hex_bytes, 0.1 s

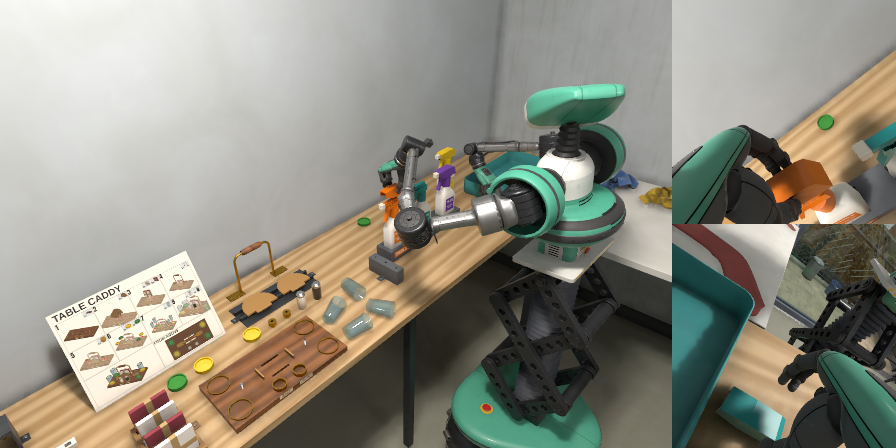R 588 1027 1810, 0 100 0, 52 0 -85, 61, tips 15 9 124, 24 85 125, 7 85 125, -10 40 66, -21 39 59. L 150 809 1536, 0 100 0, 66 0 -75, 25, tips 14 -25 124, 23 -65 125, 6 -65 125, -10 -43 56, -22 -42 51. Base. Camera 1100, -4 52 85, 100 7 0

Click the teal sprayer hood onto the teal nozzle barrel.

7FD7E2856800800800765800800800800800800800800800800800800800800800800800800800800800E4D800800800800800800800800800800800800800800800800800800
